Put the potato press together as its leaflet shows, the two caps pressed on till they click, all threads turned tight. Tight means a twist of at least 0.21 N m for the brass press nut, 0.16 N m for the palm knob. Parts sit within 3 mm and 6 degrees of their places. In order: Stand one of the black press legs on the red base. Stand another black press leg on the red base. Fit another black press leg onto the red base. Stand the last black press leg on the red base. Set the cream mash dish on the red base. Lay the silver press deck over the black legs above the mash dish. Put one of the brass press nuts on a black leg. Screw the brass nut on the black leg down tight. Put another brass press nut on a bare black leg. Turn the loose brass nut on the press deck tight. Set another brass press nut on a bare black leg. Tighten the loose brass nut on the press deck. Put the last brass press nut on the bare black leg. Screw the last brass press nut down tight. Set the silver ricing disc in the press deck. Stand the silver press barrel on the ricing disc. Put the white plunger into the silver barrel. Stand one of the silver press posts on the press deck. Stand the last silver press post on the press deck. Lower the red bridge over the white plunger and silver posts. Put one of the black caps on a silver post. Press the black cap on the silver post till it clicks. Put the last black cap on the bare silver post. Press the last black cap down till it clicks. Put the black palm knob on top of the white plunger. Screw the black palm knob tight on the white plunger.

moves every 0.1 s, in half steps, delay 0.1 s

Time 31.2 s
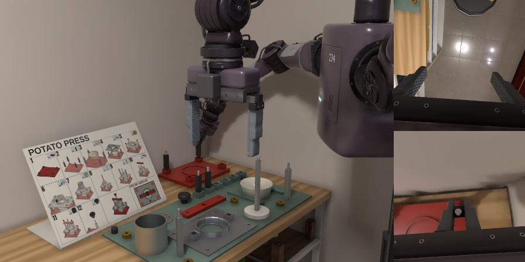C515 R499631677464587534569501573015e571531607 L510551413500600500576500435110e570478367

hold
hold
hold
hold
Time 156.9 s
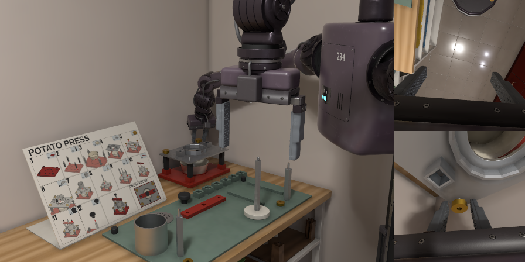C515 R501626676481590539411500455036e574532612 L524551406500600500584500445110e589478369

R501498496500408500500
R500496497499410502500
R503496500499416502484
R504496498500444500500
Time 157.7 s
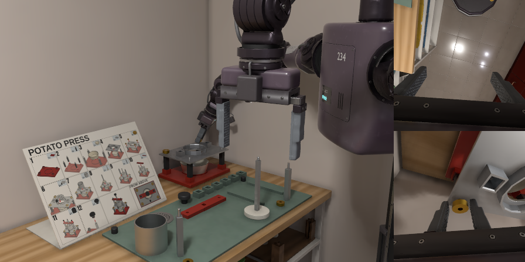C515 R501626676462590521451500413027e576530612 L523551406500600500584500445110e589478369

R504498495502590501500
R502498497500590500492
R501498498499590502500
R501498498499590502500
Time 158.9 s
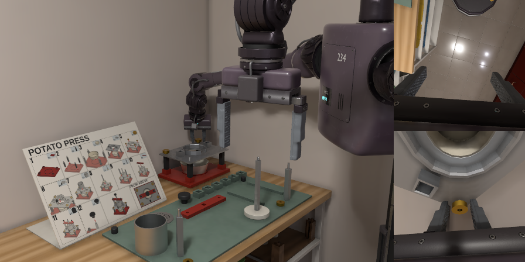C515 R501626675503590544400501506036e559541605 L524551406500600500584500445110e589478369

hold
hold
hold
hold
hold
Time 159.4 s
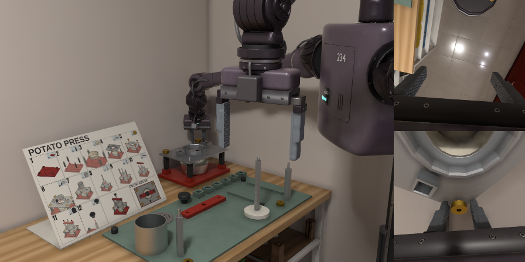C515 R501626675503590544400500506036e558542605 L523551406500600500584500445110e589478369

R503494500502462501500
R503494500502424501500
R508494499500410500500
R505496496498410499500
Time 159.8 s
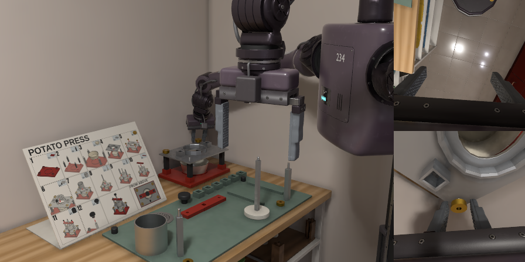C515 R501626676484590541407501462036e571534611 L523551406500600500584500445110e589478369

R502496497500410500500
R501498496499410502500
R502498497499410502500
R501498498500416500484
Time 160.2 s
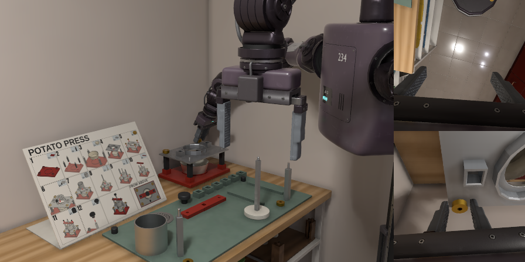C515 R501626676461590518460500409036e576529612 L523551406500600500584500445110e589478369

R502498497500444500500
R504498495499482502500
R505498496500532500500
R505500496501572498500
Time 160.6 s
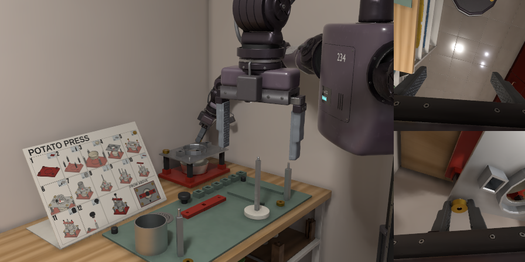C515 R501626676461590518458500409027e575531612 L523551406500600500584500445110e589478369

R504500495500588500500
R502500497500590500492
R502500497500590500500
R501500498500590500500
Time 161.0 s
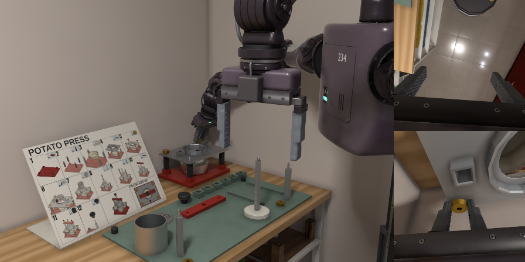C515 R501626676478590538414501448026e574532612 L523551406500600500584500445110e589478369

R501500498499590502500e430552474
R502500497499584502510
R502500494500554500509
R502500494500516500500
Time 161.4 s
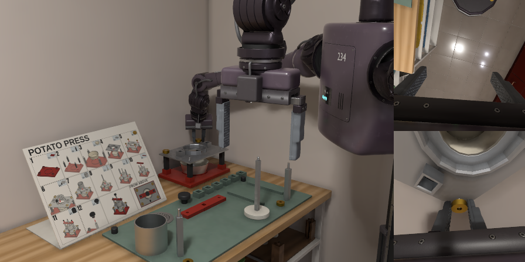C515 R501626676502590544400501503026e560541606 L523551406500600500584500445110e589478369

R504498498499468502500
R504496501499430502500
R507494497499412502500
R504496495499408502500
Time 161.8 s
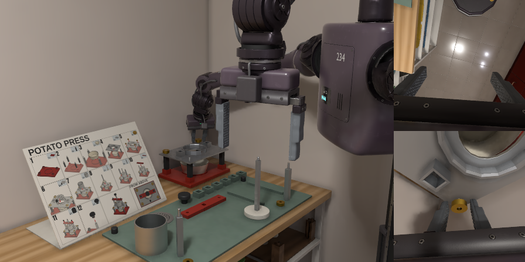C515 R501626676480590539411500455035e571534611 L524551406500600500584500445110e589478369

R501496496500408500500
R500496497500408500500
R501498498500410500500
R504498498500416500484
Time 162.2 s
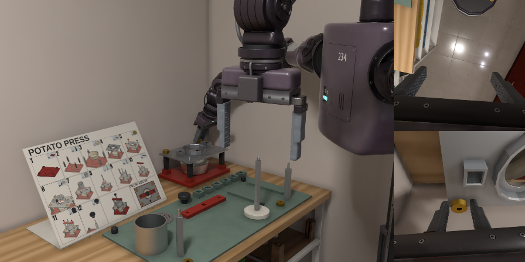C515 R501626676461590518460501408035e576530612 L523551406500600500584500445110e589478369

R504496498499446502500
R502496497499484502500
R504498495500532500500
R504500495501570498500
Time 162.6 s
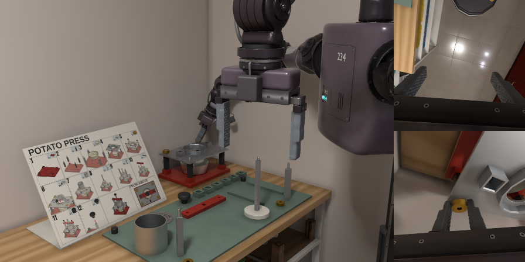C515 R501626676459590515465500406025e575531612 L523551406500600500584500445110e589478369

R504500495500586500500
R502500497500590500494
R502502497500590500500
R502500497499590502500
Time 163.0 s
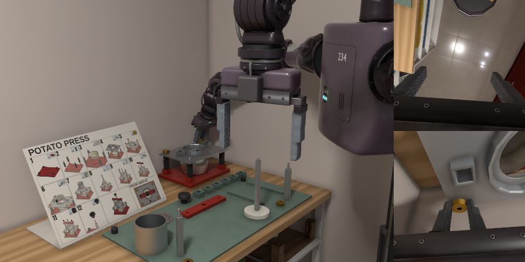C515 R501626676478590538415501448025e574532612 L523551406500600500584500445110e589478369

R503500500499590502500e432552475
R502500497499586502511
R502500494500556500500
R502500494500516500500
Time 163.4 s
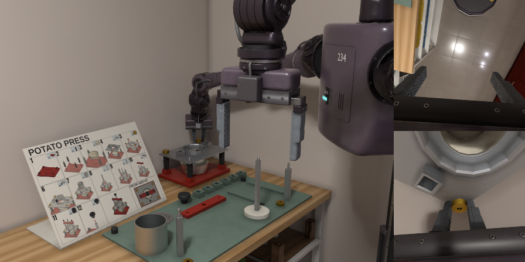C515 R501626676502589545400500503025e560541606 L523551406500600500584500445110e589478369

R502498497499468502500
R504498498497428500500
R506494499498412499500
R504496495499408502500
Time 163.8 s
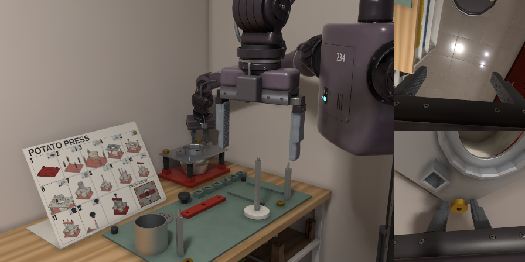C515 R501626676481590539411501454036e571535611 L524551406500600500584500445110e589478369

R502498497499408502500
R501498496500410500500
R500496497500410500500
R503496500499416502484
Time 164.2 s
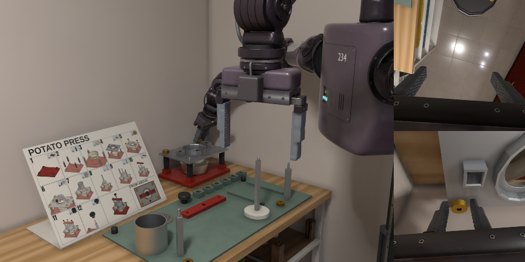C515 R501626675462590521452500412036e576530612 L523551406500600500584500445110e589478369

R504496498499444502500
R504498495500482500500
R502500497501532498500
R504498498502572501500
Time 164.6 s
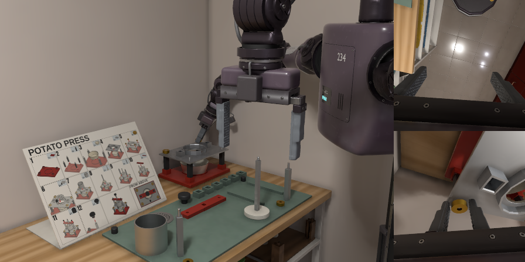C515 R501626676460590515465500406027e575532612 L523551406500600500584500445110e589478369

R504498495502588501500
R502498497500590500500
R501498498499590502492
R501498498499590502500
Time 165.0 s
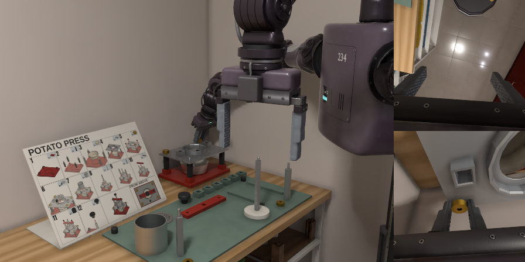C515 R501626676481590540410501456026e574533612 L523551406500600500584500445110e589478369

R501498498499590502500
R502498497500584500510e418548463
R502498494500554500500
R502498494500524500500
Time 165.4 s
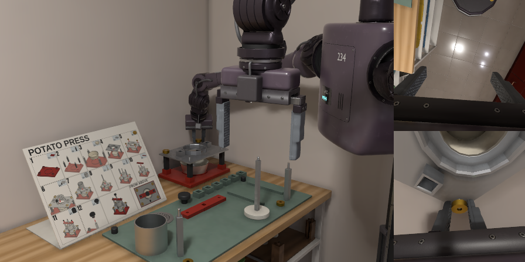C515 R501626676503590544400501504026e560542606 L523551406500600500584500445110e589478369

hold
hold
hold
hold
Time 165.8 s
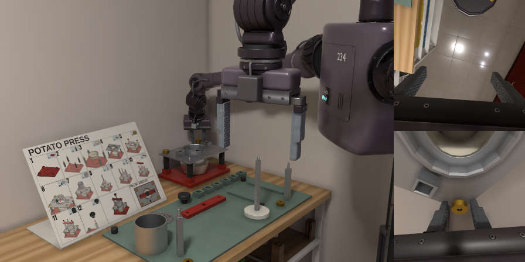C515 R501626675503590544400501506036e559542605 L524551406500600500584500445110e589478369

hold
hold
hold
hold
hold
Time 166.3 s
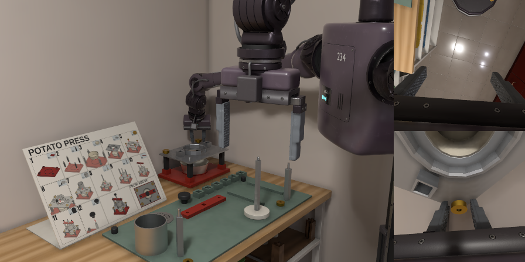C515 R501626675503590544400501506036e559542605 L523551406500600500584500445110e589478369

hold
R504496498
hold
R504498498
R504498498
hold
R504496498500494503500
R503494500500462503500
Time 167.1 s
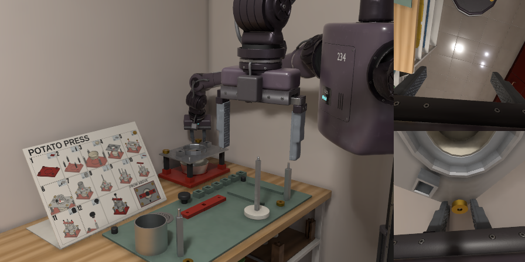C515 R501626676500590544400500500036e560542606 L523551406500600500584500445110e589478369

R504494501500428500500
R505494496500412500500
R504496495500410500500
R502498497500410500500
